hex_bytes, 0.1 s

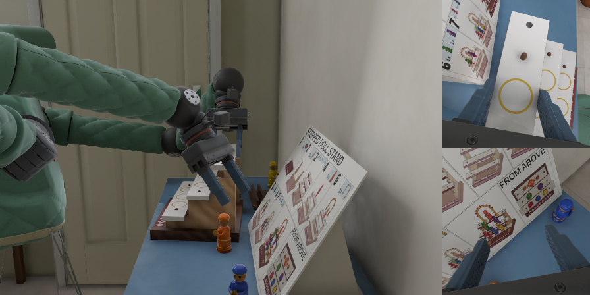R 23 283 831, 52 79 -31, -51 0 -86, 72. L 10 267 1118, -5 84 -54, -100 0 9, 54. Camera 468, 0 22 98, 100 1 0

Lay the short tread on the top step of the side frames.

80080080080080080057A7EF7F9815800800800999
